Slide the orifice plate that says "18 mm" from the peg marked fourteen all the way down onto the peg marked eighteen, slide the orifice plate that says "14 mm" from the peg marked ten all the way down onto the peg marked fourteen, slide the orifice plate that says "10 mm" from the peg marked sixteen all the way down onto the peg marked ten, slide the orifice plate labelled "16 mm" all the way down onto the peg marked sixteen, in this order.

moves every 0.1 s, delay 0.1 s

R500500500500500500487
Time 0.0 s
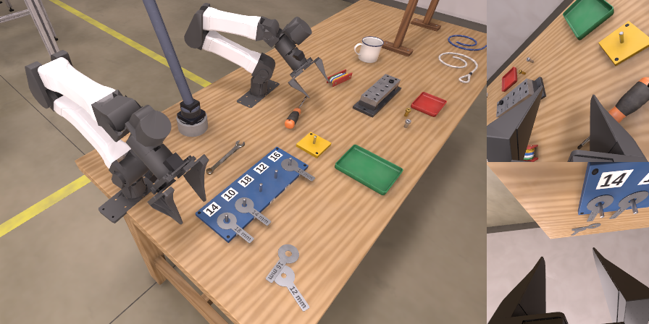C546 R475647353566559454560496580075 L566649473561563452421555472075

R506502500501501502500
R516506500503502505480
R531510500506503509500
R544515502509505514487
R547520504510505515500
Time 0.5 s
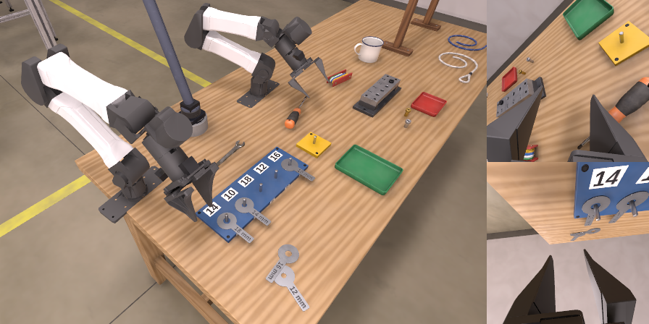C546 R483651353558568456563497578038 L565649473561563452421555472075

R542524505509505515500
R529528504507503512500
R519526504505502508500
R508520503
R504512502
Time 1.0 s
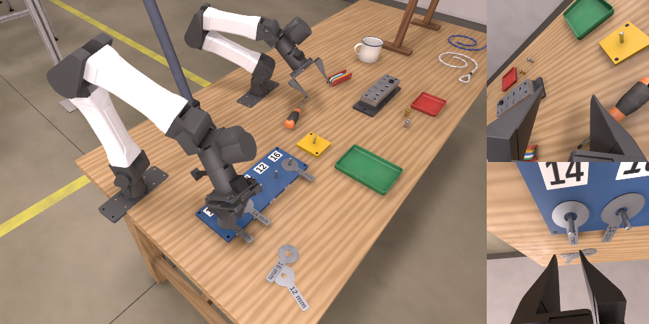C546 R498662355541583462568501573035 L566649473561563452421555472075

R503505500
R501504500
hold
hold
R500503500501500501500
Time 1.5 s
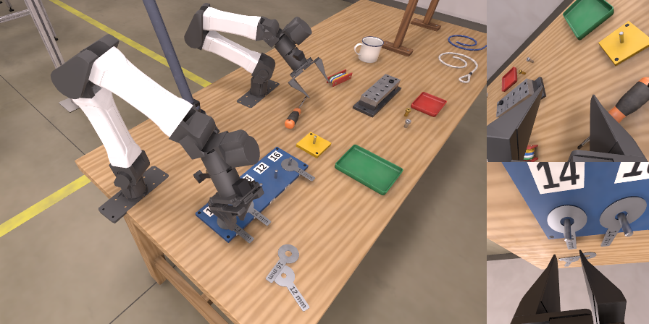C546 R499664355541583462568500573035 L565649473561563452421555472075

R503508498503502500500
R507513497505503498500
R509516495506503497500
R509518495505503498500
R506516497503502499500
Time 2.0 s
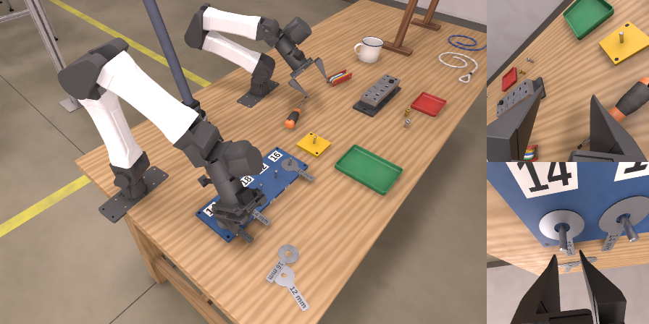C546 R502669354542584466570494571035 L565649473561563452421555472075

R502512499
R500506500
hold
hold
R500503500501500500465
hold
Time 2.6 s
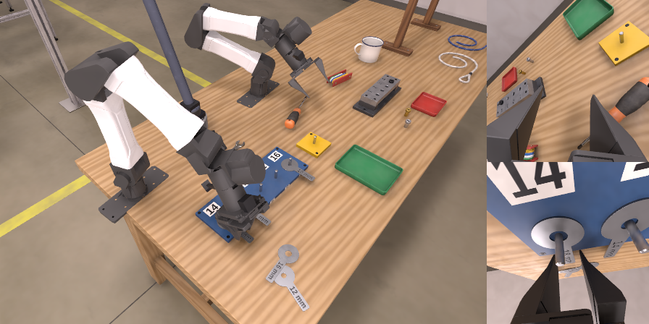C546 R503672353542584466571493570035 L565649473561563452421555472075

hold
hold
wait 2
R500492501
R502482501500500499500
R502472499
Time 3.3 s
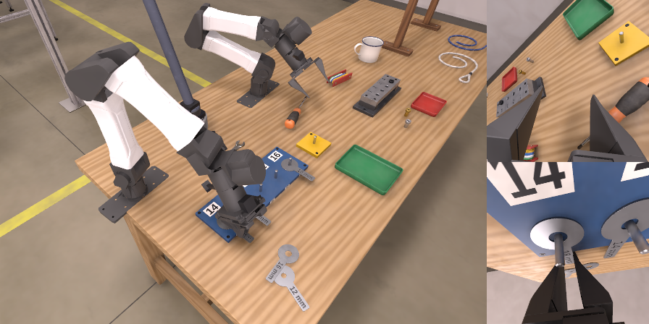C546 R503672353542585467571493571017 L565649473561563452421555472075

R505468500
R514472511500500499500
R523481522
R533490535500500500500
R538498540
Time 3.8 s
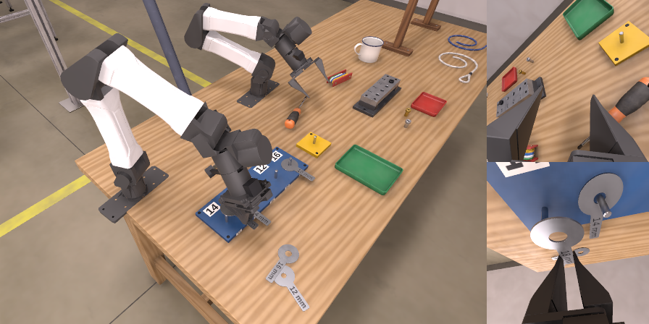C546 R507661358542585467571493570017 L565649473561563452421555472075

R539501540
R533501535499501501500
R525501527
R518503519
R509505510500500500500
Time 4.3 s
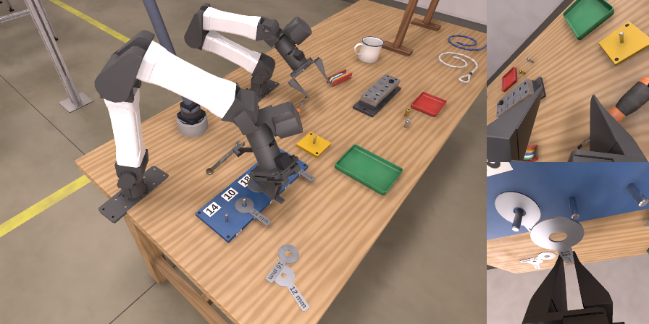C546 R523661375541585466571494570017 L566649473561563452421555472075

R505506505
hold
hold
hold
R500505501
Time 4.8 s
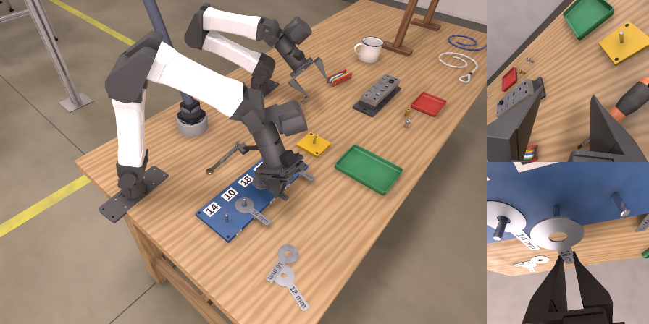C546 R525663378540585466571494570017 L565649473561563452421555472075

R499510501500501499500
R499516501
R500519501
R500519500
R500517499
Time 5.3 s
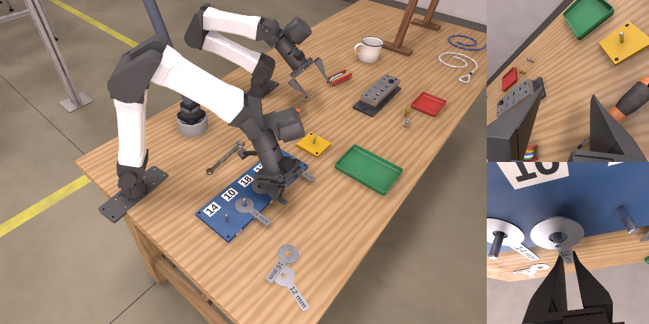C546 R525669378541585467572493569017 L565649473561563452421555472075

R500513499
R501508501
R501504501
hold
hold
R500503499500500500519
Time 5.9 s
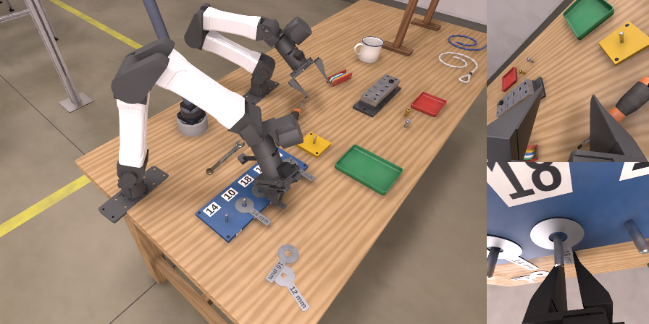C546 R525673378541585466572493569017 L565649473561563452421555472075

hold
hold
hold
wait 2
R500491500500500500500
R499481499500500499500
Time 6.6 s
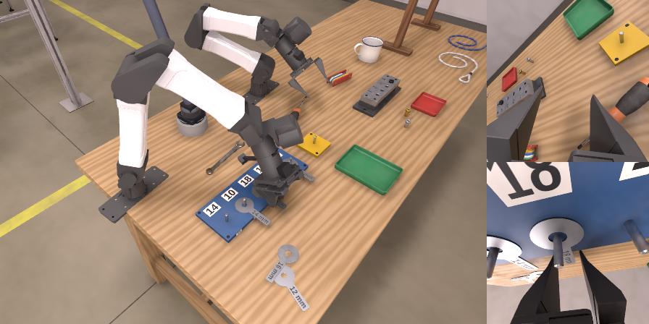C546 R525672378541585466572493569036 L565649473561563452421555472075

R491478491
R482481486
R477489481499499498500
R476496481
R479501485
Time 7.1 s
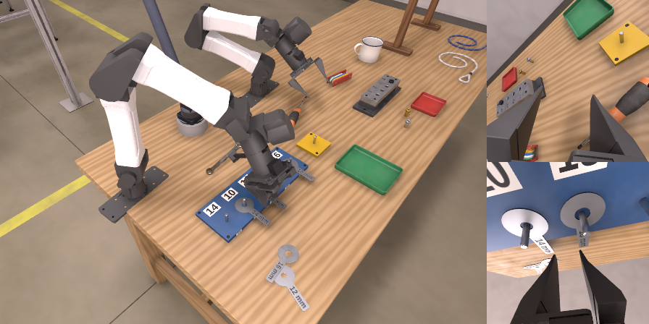C546 R518665372543584466571492570036 L566649473561563452421555472075

R485502489
R490501492
R494499495
hold
R499499499
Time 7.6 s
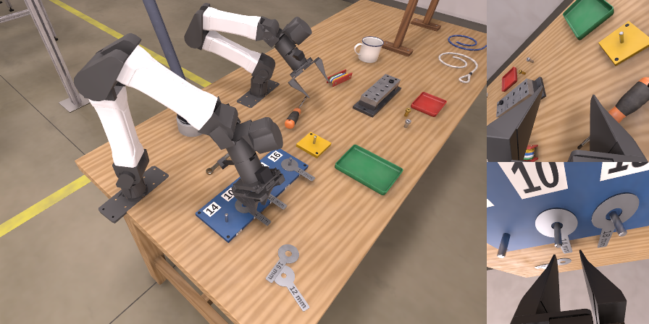C546 R512666368543584466571492570036 L565649473561563452421555472075

hold
hold
R501507498
R503514496
R504518495500500501500
R504516495
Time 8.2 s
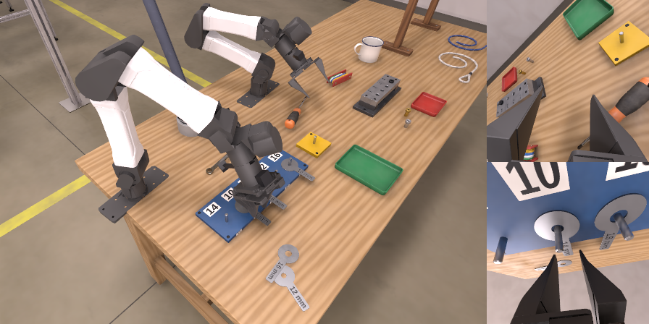C546 R513669367543583466571492570036 L565649473561563452421555472075

R502512497
R500508498
R499505499
hold
hold
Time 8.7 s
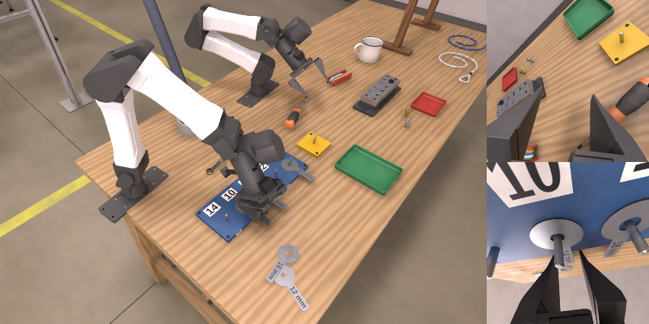C546 R514672365543584466571493570036 L565649473561563452421555472075

R499503500501499501464
hold
hold
R500502499500500500500
hold
R499502500
R499502500
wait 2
R500493499
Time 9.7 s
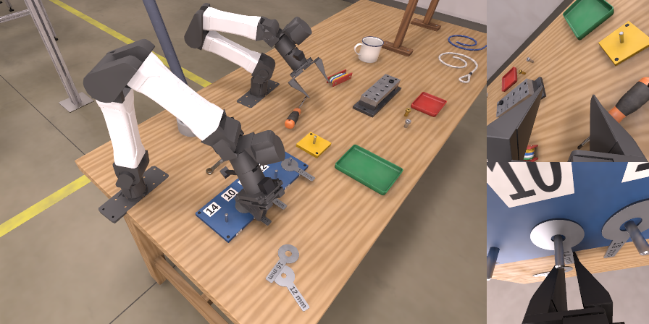C546 R514673365543584466571492570017 L565649473561563452421555472075

R500483499500500499500
R501473499
R501468498
R494471492
R485479484500500499500
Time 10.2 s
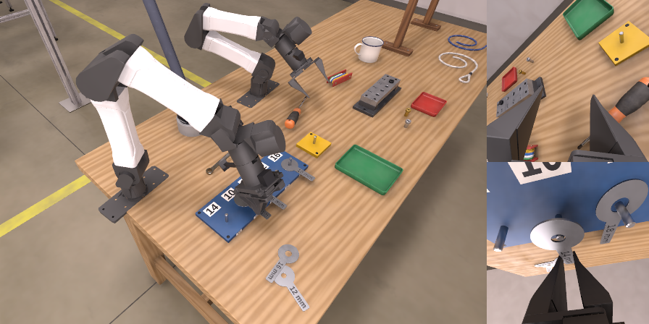C546 R513664365543584466571492570017 L565649473561563452421555472075

R480489477
R479496475
R481501479
R486503485499501499500
R493503492
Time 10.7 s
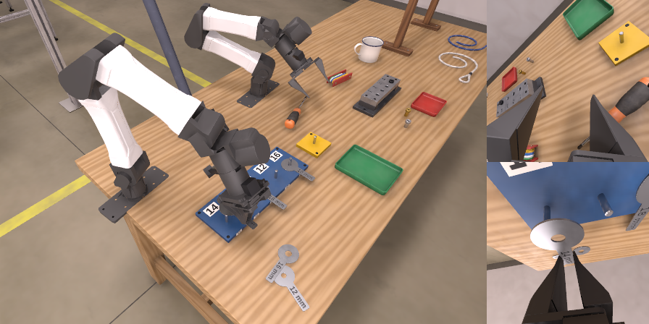C546 R504661355542584466571493570017 L565649473561563452421555472075

R497503496
hold
hold
hold
R501503499
R501509498
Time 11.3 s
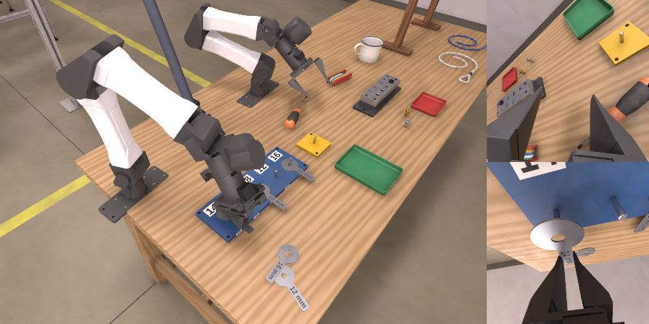C546 R503663353542584465572493569017 L565649473561563452421555472075

R501516498
R501520498
R501520499
R501517499
R501512499
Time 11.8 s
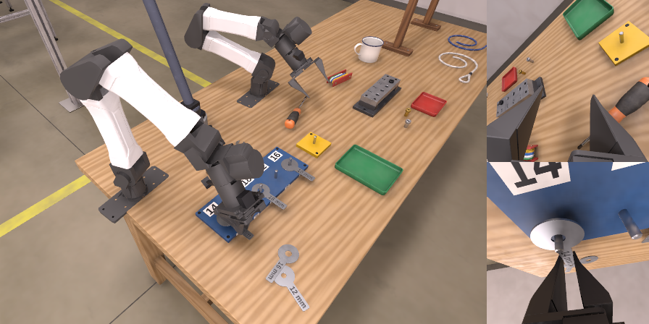C546 R503670353543583465572493569017 L565649473561563452421555472075

R500508499
hold
hold
hold
R499504500501500500519
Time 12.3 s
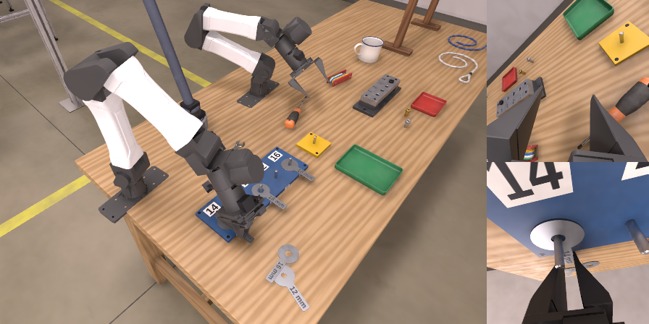C546 R503672353543583465572492569017 L565649473561563452421555472075

hold
hold
R500502500
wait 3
R501491499
R503480500
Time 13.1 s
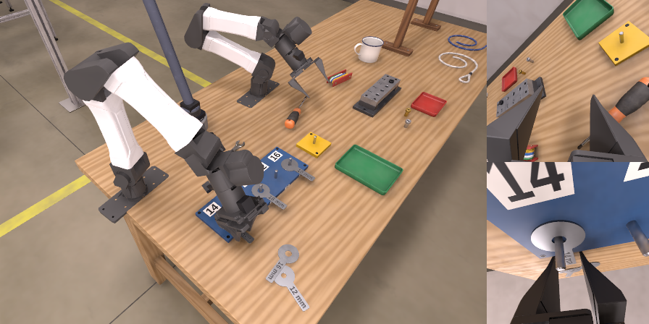C546 R503673353543583465572492569036 L565649473561563452421555472075

R511477511499500499500
R520481523499500499500
R528489535
R533496540
R535501543499500500500
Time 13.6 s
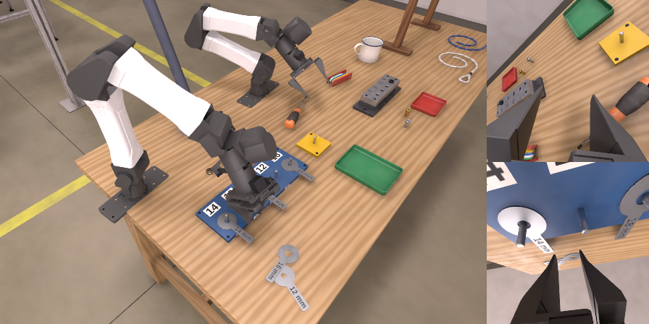C546 R511665363544583465572492569036 L565649473561563452421555472075

R535502544
R535502545
R534503546499500500500
R533504545
R533503543499499501500
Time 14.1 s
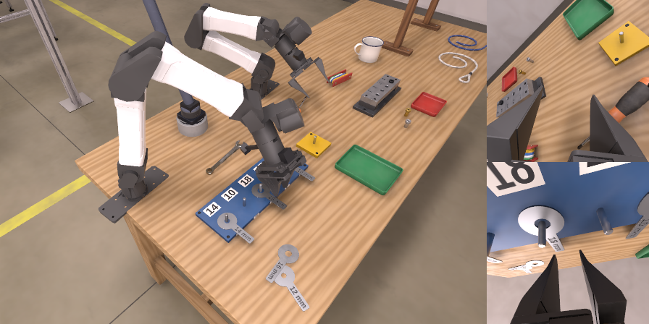C546 R529666384544582464572492569036 L565649473561563452421555472075

R531502540499499501500
R526502536
R519502528499500500500
R515502521
R511502514
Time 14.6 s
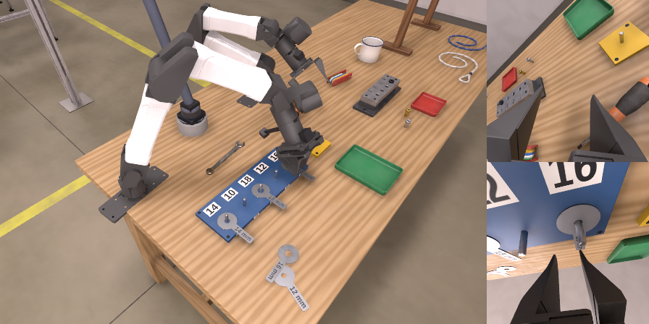C546 R542666401545581463571492570036 L566649473561563452421555472075

R508502509
R504501505
hold
hold
hold
R503507497
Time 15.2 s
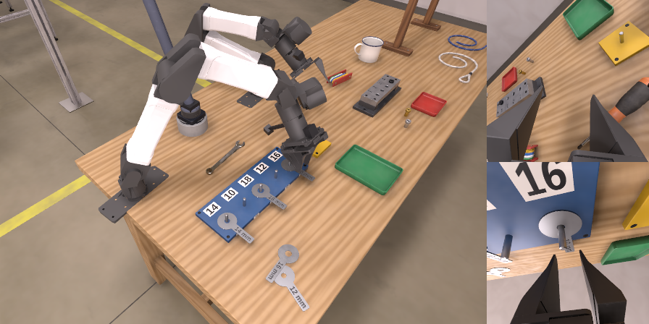C546 R544666404545582463571493570036 L565649473561563452421555472075

R505513494
R505516495
R503516495501500501500
R502513495
R501509496
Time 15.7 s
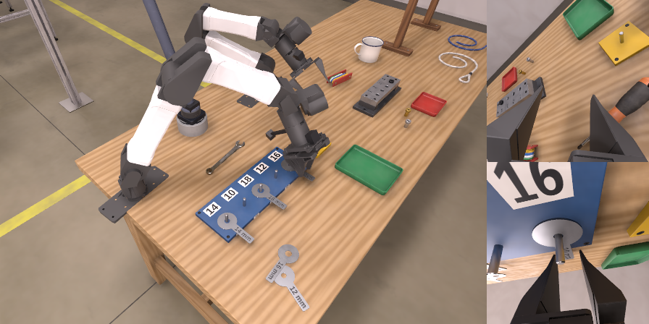C546 R547671403545582464571492570036 L565649473561563452421555472075

R501506498
hold
hold
R500503500500500501464
hold
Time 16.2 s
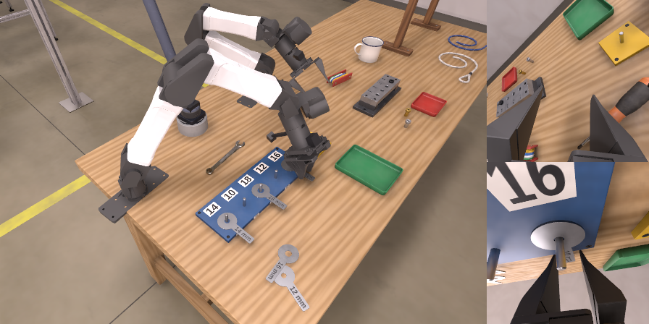C546 R547672402545582464571492570036 L565649473561563452421555472075

hold
R500502498
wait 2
R501496500
R501490500
R502484499500500500500
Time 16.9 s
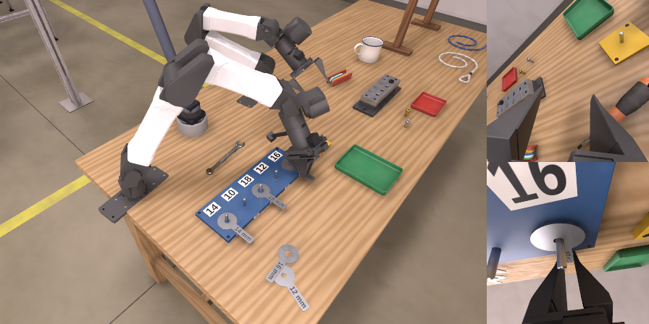C546 R547671402544582464571493570017 L565649473561563452421555472075

R501480499500500499500
R502475500
R500473498
R493474490501500498500
R483478480
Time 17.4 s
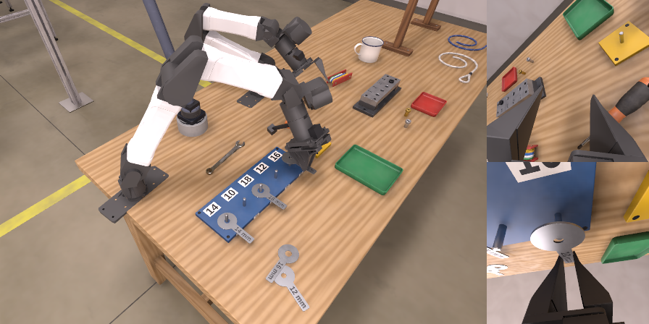C546 R547664402544582464571493570017 L565649473561563452421555472075

R473486469
R467495463
R463500459
R463500459499500499500
R463499460
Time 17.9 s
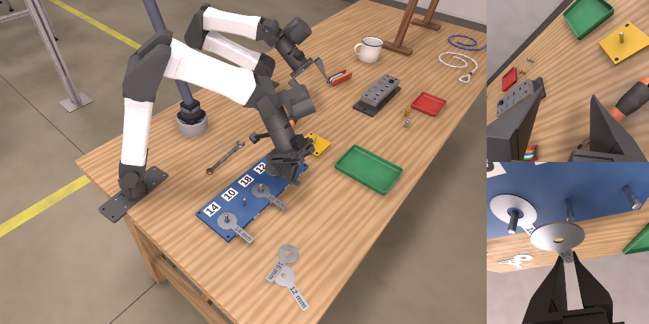C546 R532660385544582464571493570017 L565649473561563452421555472075

R464499461
R469500466
R474500471
R481502480
R487504486
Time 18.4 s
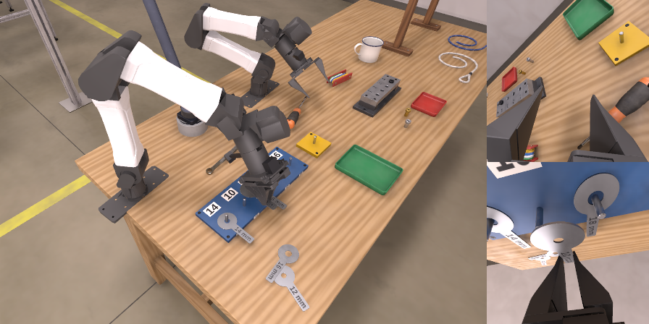C546 R516661368544582463571493570017 L565649473561563452421555472075

R494504492
R499503496
hold
hold
hold
R501500499500500498500
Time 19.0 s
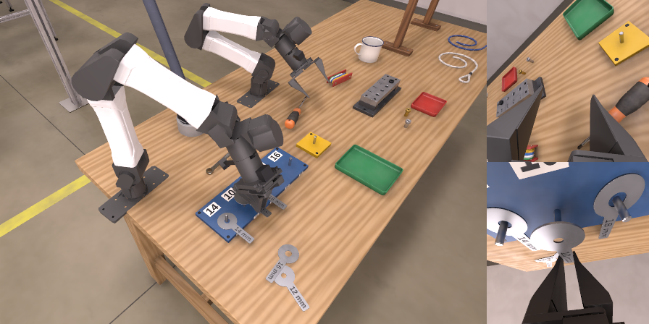C546 R514663365544582463571493570017 L565649473561563452421555472075

R501502498500501498500
R500505499
R501505500
R501507499
R501508497500501500500
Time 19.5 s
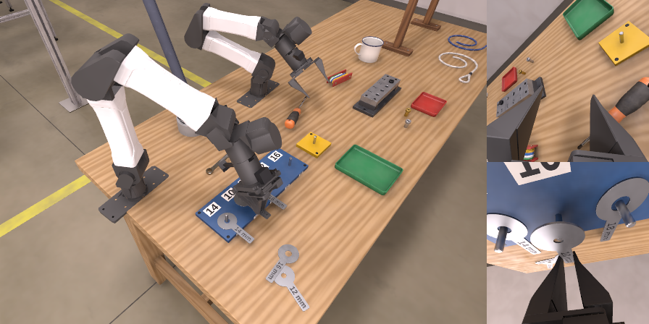C546 R514665365545581463571492570017 L565649473561563452421555472075

R501508499
hold
hold
R500501499
R500502499
R501508499
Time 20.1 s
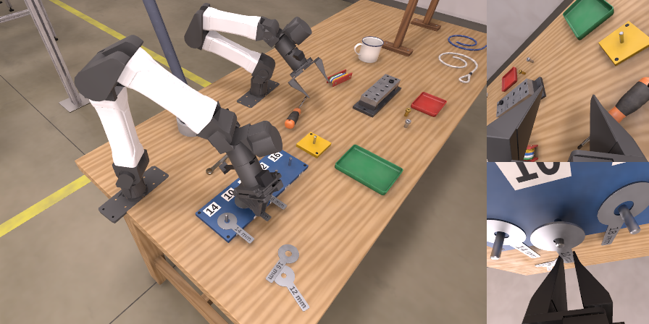C546 R514667365545581463572492569017 L565649473561563452421555472075

R501513500500500500500
R500515499
R500512500
R501508500
R501506500
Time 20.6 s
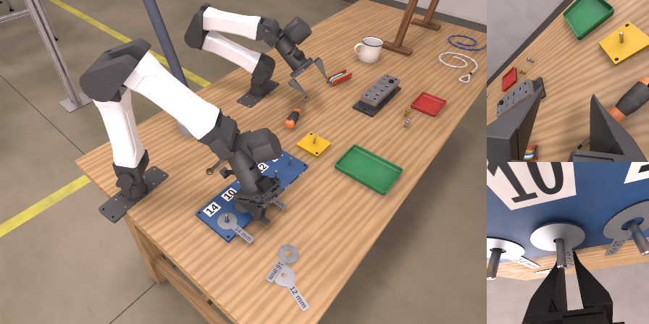C546 R514672366545582463571492570017 L566649473561563452421555472075

hold
hold
R499504500500500500519
hold
hold
hold
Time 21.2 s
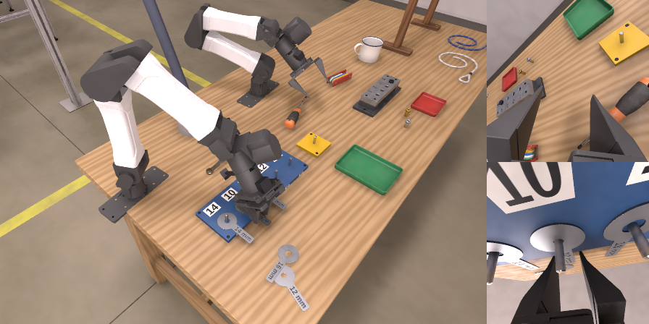C546 R514673365545581463572492569036 L565649473561563452421555472075

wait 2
R501490500500500500531
R503479497500502500500
R511477487501512501500
R519483474502523503500
R525491464503531504500
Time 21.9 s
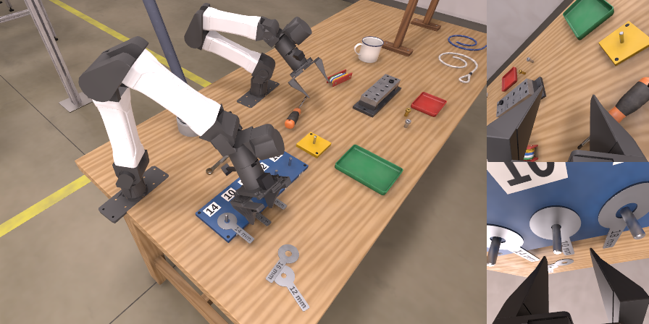C546 R515668364542582461575492565067 L566649473561563452421555472075

R526497462504533505500
R522501465504531505500
R518504470504527504500
R512507478503521503500
R507510485502514502500
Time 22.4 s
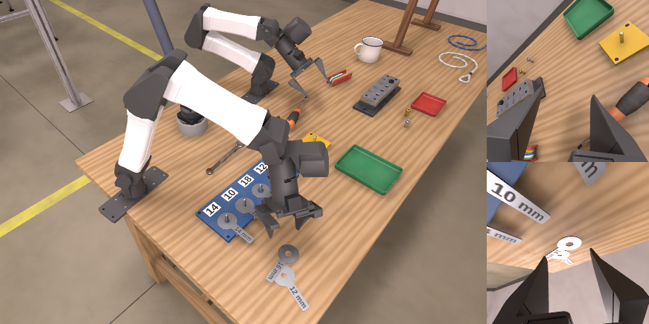C546 R527665347514586452598495520067 L565649473561563452421555472075

R503510492
R502509495500503501500
hold
hold
hold
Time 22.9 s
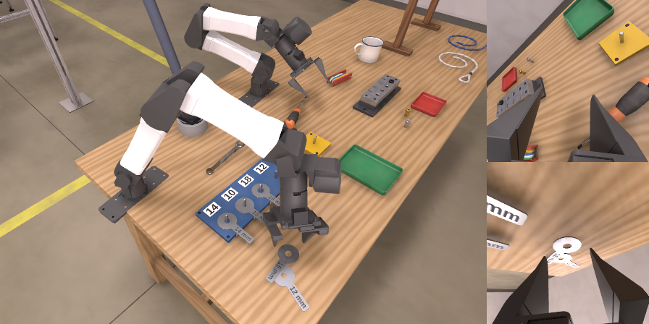C546 R529669344507587452600497508067 L566649473561563452421555472075

R501504495499503499500
R501508493497505499500
R500510492496506499500
R498512491496507499500
R498513493497505499500
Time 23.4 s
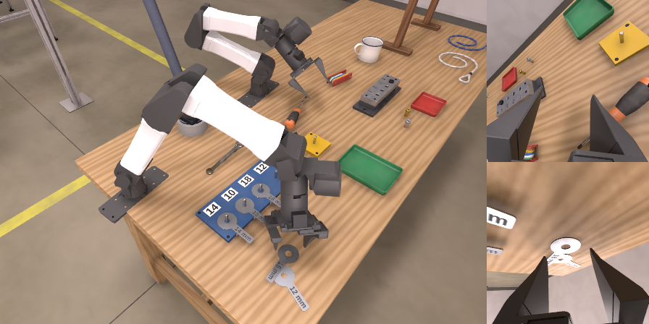C546 R530671341506586449600495502067 L565649473561563452421555472075

R498514495498503500500
R498512496
R499509497
hold
R499506498500501500460
R499506498500501500460
R499506498500501501460
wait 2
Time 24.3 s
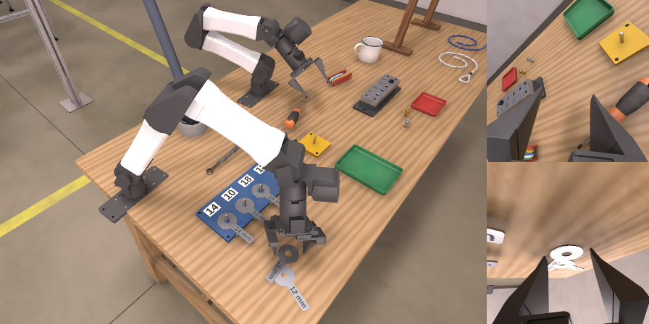C546 R530674340505584447600494499067 L566649473561563452421555472075

hold
R499506498500501500460
R499506498500501500490
R499506498500501500490
R499507498500501500490
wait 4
R500491497
R500475498499500499500
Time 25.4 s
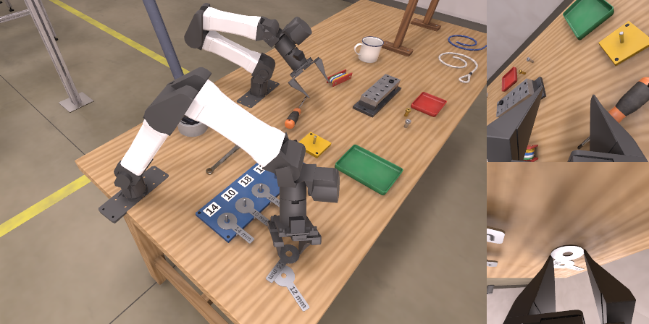C546 R530674340505584446600494499048 L565649473561563452421555472075

R501460504499496499500
R503453512500491498500
R506461524500484497500
R508475536500477497500
R508488543500473498500
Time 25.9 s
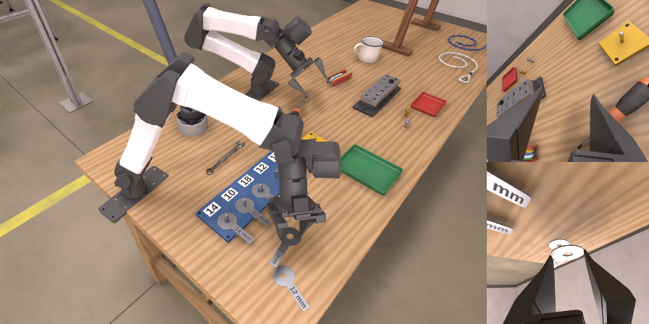C546 R530660347513585448599494515048 L565649473561563452421555472075

R507494544500472499500
R506497544500472499500
R506497545500472499500
R505497544500472498500
R505496545499472498500
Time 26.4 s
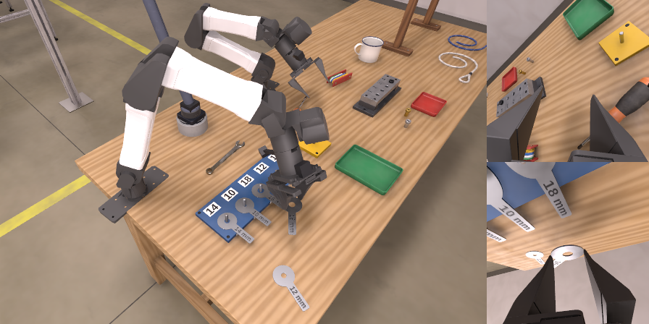C546 R533658369535585461581493558048 L566649473561563452421555472075

R505496545499472498500
R506496545500472498500
R505496544500472498500
R506496544500472498500
R506496544499472498500
